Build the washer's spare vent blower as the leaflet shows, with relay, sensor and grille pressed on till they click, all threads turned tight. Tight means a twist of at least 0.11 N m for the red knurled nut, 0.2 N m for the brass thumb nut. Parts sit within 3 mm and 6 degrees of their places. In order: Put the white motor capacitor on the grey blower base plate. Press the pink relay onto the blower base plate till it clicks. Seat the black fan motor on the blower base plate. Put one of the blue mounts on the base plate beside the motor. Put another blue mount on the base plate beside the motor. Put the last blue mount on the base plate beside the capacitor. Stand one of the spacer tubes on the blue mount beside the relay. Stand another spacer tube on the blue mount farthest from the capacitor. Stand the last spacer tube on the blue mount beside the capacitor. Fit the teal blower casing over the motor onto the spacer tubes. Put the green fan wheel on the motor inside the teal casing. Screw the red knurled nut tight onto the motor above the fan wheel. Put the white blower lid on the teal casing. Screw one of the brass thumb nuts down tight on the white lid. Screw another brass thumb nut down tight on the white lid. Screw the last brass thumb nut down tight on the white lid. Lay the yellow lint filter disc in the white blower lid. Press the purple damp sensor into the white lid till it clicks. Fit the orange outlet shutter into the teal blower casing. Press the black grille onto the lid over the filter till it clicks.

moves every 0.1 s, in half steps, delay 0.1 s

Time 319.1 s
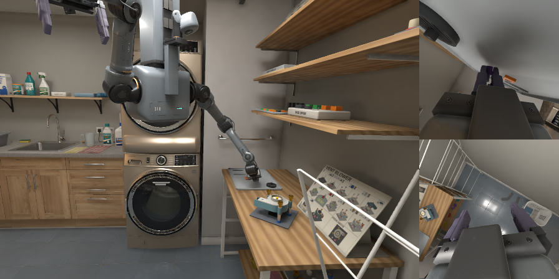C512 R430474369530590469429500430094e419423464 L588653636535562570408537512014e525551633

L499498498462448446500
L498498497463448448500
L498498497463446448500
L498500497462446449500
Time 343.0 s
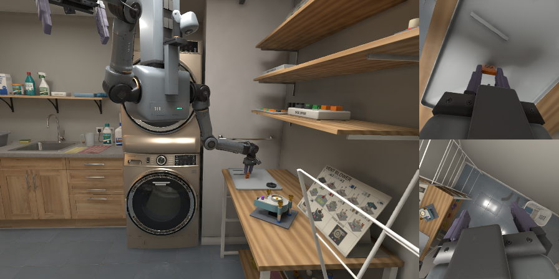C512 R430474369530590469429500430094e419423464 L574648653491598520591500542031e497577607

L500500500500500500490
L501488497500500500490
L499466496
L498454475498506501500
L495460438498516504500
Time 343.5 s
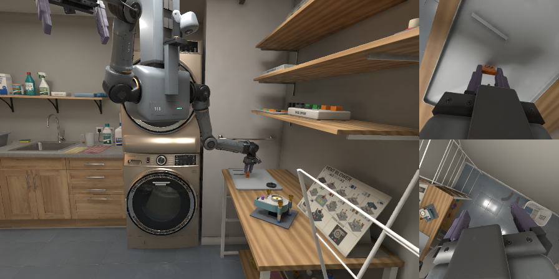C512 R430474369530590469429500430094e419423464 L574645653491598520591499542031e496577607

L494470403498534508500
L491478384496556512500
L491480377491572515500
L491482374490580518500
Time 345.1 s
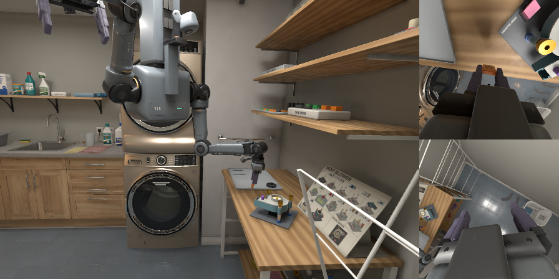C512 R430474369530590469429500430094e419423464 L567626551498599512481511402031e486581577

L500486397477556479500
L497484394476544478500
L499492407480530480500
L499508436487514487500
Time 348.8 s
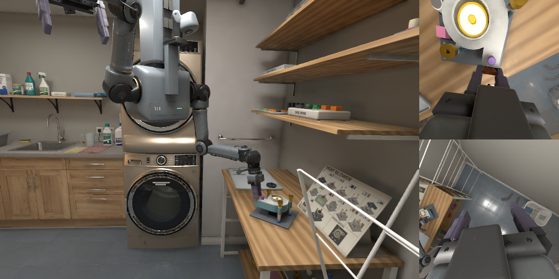C512 R430474369530590469429500430094e419423464 L566634522517598488443500418031e489581585

hold
hold
L500496500
L500478500
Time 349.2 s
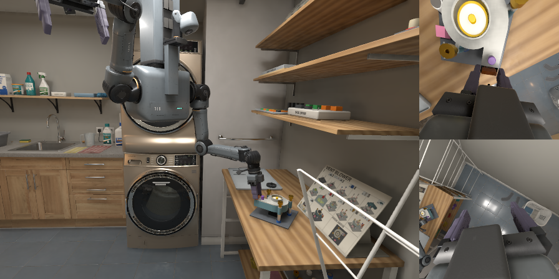C512 R430474369530590469429500430094e419423464 L566635522517598488443500418039e489581585

L503464505500498500500
L516468532498490501500
L531484566498480504500
L541502588496460508500
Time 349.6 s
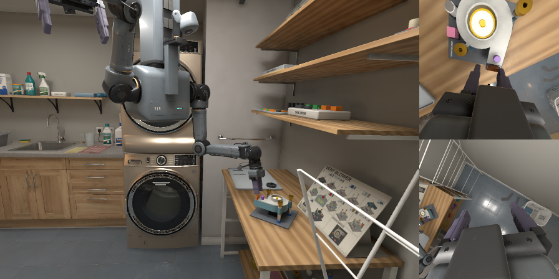C512 R430473369530590469429500430094e419423464 L568629527517598488447499415039e486581581

L546512596493440512500
L547518601494428513500
L547518601494424513500
L548518602496424512500
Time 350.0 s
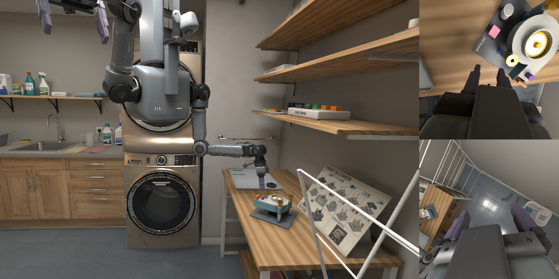C512 R430473369530590469429500430094e419423464 L578632548513599490491491401039e485581577

L549518600498424511500
L549518600498424511500
L547516601498424511500
L546516599499424510500
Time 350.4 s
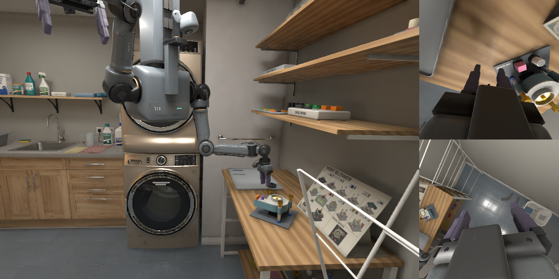C512 R430474369530590469429500430094e419423464 L589636570508599493547490412039e493581578

L548516598500426507500
L548516598500426507500
L546518599501424509500
L547516601503424508500
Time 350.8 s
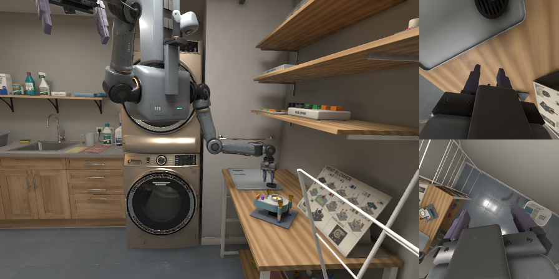C512 R430474369530590469429500430094e419423464 L599639592504600496588495453039e505578583

L547516601504428507500e568470546
L546516596503442505500e568464546
L541516588504458502500e567458540
L530522560503476501500e550464529
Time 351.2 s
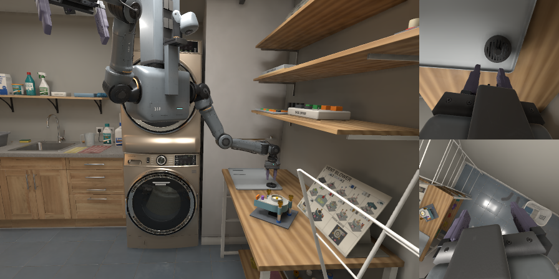C512 R430474369530590469429500430094e419423464 L609643613500600499600500500039e521571592

L515526531
L505518511
hold
L500500500
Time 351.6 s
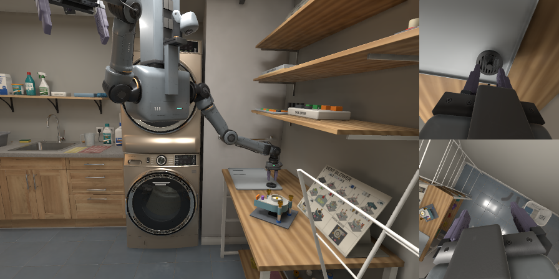C512 R430474369530590469429500430094e419423464 L612647620500600500600500507039e529565596

L499500498500500500500
L500500500
hold
L500500500500500500489
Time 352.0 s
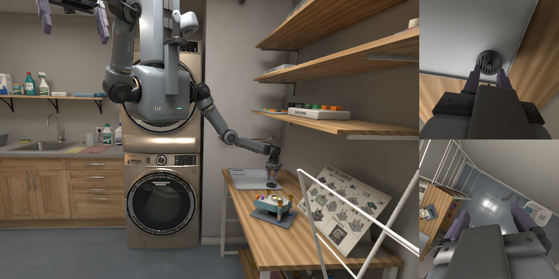C512 R430474369530590469429500430094e419423464 L612647620500600500600500507039e529565596

hold
hold
hold
hold
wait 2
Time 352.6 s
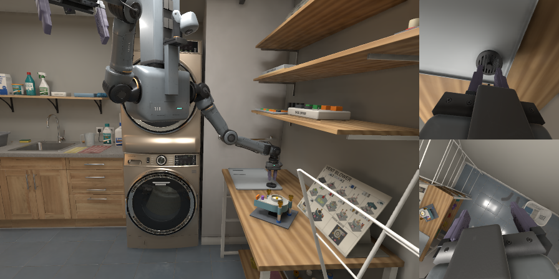C512 R430474369530590469429500430094e419423464 L612647620500600500600500507028e529565596

hold
L500518500
L501534502500502500500
L501538502
L500532500
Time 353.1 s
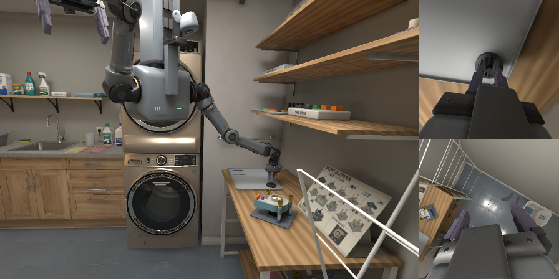C512 R430474369530590469429500430094e419423464 L612652620500600500600500506028e531564597

L499518498
hold
hold
L501500502502500499472
hold
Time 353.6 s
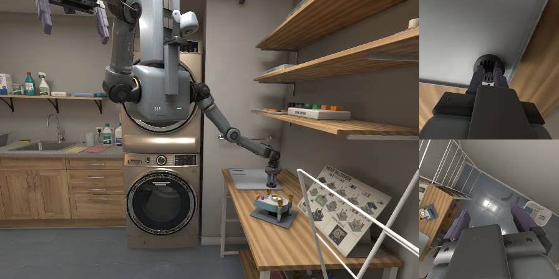C512 R430474369530590469429500430094e419423464 L612655620500600500600500506028e533562597

L500500500500500500500
hold
hold
hold
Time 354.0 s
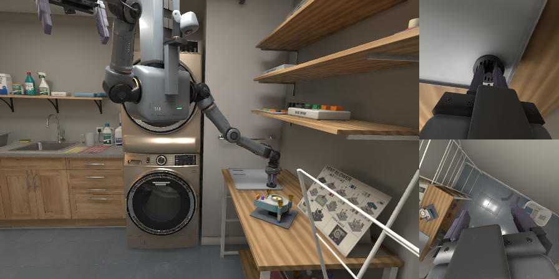C512 R430474369530590469429500430094e419423464 L613655620500600500600500506018e533562597

L500498500
L499478498
L498454494500502500500
L494432468500516500500
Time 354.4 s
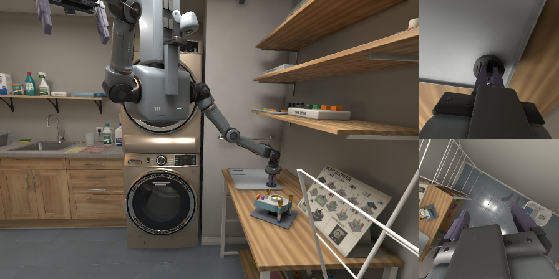C512 R430474369530590469429500430094e419423464 L613653620500600500600500506014e532563597

L488422438500532500500
L479440406498554501500
L476460387499574503500
L475470378501582502500
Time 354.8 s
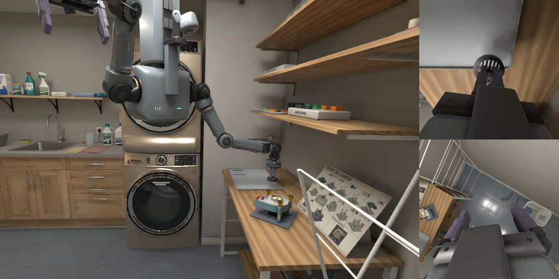C512 R430474369530590469429500430094e419423464 L610639608501600500598499482014e521571591

L475472375500584500500
L474474376498586501500
L475474378498586501500
L476474377498584501500
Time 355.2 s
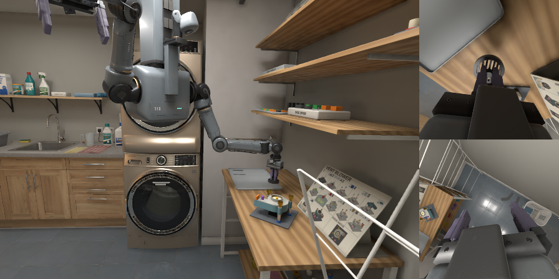C512 R430474369530590469429500430094e419423464 L604632581500600500569500428014e514575584

L476474377498584501500
L476472379500584500500
L476472379500584500500
L474472381498582501500
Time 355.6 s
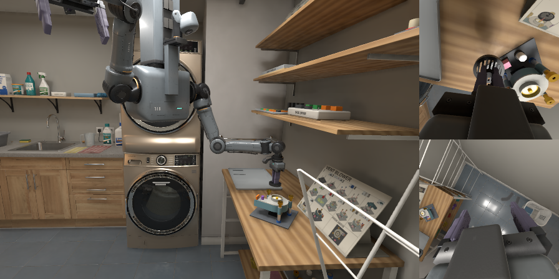C512 R430474369530590469429500430094e419423464 L599626554501600500512500401014e512575575

L476474379498580501500
L475488382500568500500
L479502394500552500500
L485524433498530501500
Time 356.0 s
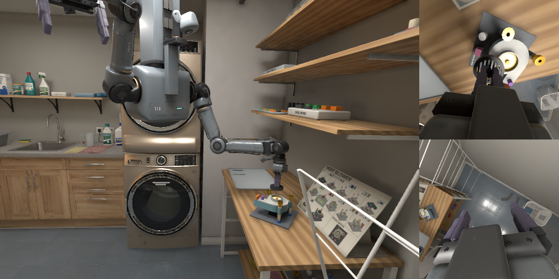C512 R430474369530590469429500430094e419423464 L593621528500600500454500411014e513573565

L496536472498512501500e517492501
L498528494e513496506
L502508499
L500502500500498500500
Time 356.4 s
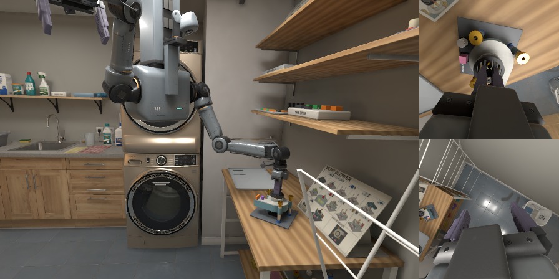C512 R430474369530590469429500430094e419423464 L591627519500600500442500419014e517571563

hold
hold
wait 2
L500502500
L500506500
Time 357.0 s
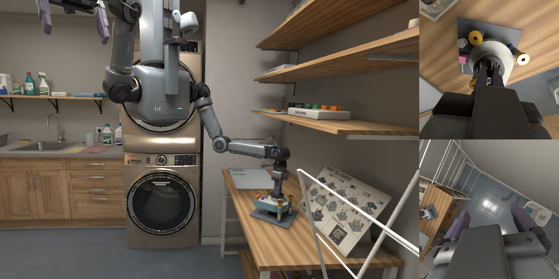C512 R430474369530590469429500430094e419423464 L591627519500600500443500418014e517571564

L500508500500502500500
L500510500
L500510500
L500510500
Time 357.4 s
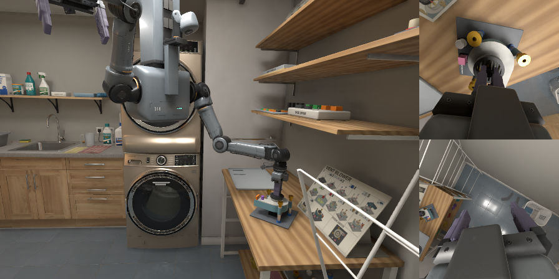C512 R430474369530590469429500430094e419423464 L591629519500600500442500419014e517571564

L502508499
hold
hold
L500500500
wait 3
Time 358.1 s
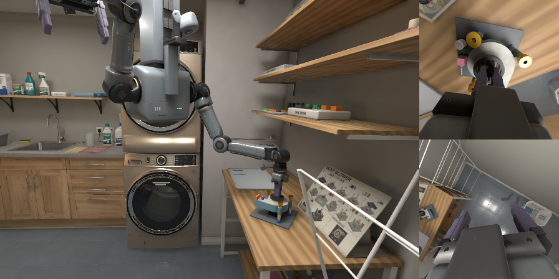C512 R430474369530590469429500430094e419423464 L591630519500600500442500419014e518571565

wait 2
L500506500
L500512500
L498518501
L498524501
L498524501
hold
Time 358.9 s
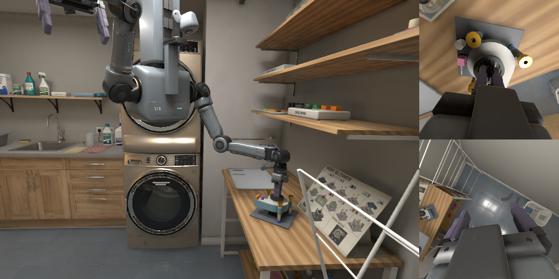C512 R430474369530590469429500430094e419423464 L591630519500600500442500419014e518571565

hold
L500516500
L500510500
L500504500
L500498500
hold
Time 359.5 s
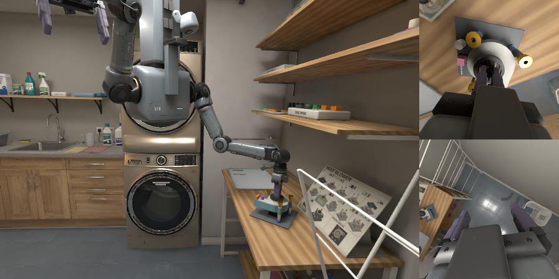C512 R430474369530590469429500430094e419423464 L591630519500600500442500419014e518571565

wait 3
L500498500500500500540
L500498500500500500540
L500498500500500500540
L500498500500500500540
L500498500500500500540
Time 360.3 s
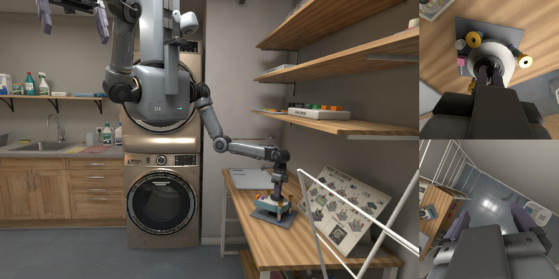C512 R430473369530590469429500430094e419423464 L591630519500600500442500419018e518571565

L500498500500500500540
L500500500500500500540
L500500500500500500540
hold
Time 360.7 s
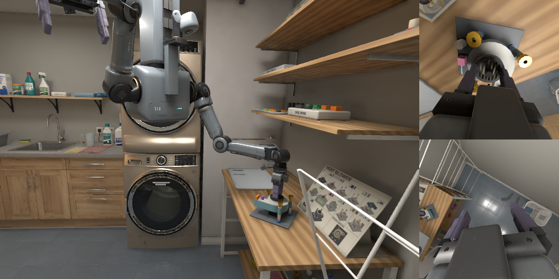C512 R430474369530590469429500430094e419423464 L591630519500600500442500419054e518571565

hold
hold
hold
hold
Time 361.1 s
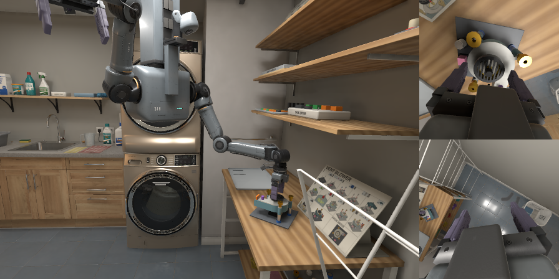C512 R430474369530590469429500430094e419423464 L591630519500600500442500419094e518571565

hold
L501492502
L501478504499500498500
L502460513496500493500
L500448536491500487500
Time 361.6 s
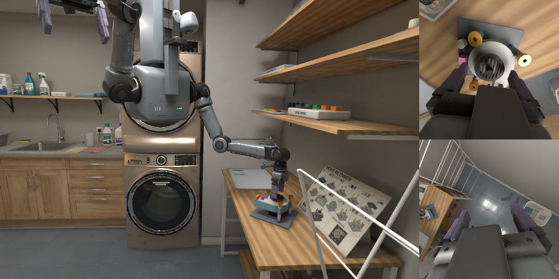C512 R430474369530590469429500430094e419423464 L591628519500600499442500419094e517571564

L501452559487500477500
L503468574484498472500
L502482568485500474500
L501488549490500481500
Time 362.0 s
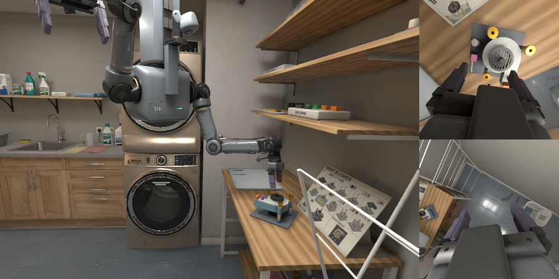C512 R430474369530590469429500430094e419423464 L592618530516598490442501418094e505577568

L501494528495500489500
hold
L499500503499500498500
hold
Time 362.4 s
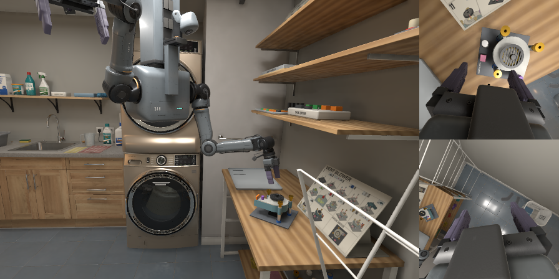C512 R430474369530590469429500430094e419423464 L592616537525596485442503418094e499579573

hold
hold
hold
hold
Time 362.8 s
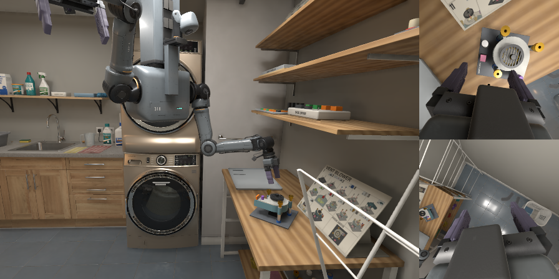C512 R430474369530590469429500430094e419423464 L592616538526595485442503418094e498579573

hold
hold
hold
hold
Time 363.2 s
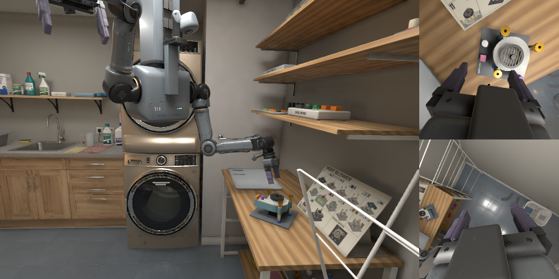C512 R430474369530590469429500430094e419423464 L592616538526595485442503418094e498579573

hold
hold
hold
hold
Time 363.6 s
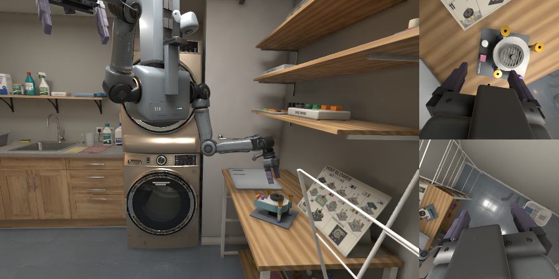C512 R430474369530590469429500430094e419423464 L592616538526595485442503418094e498579573

done
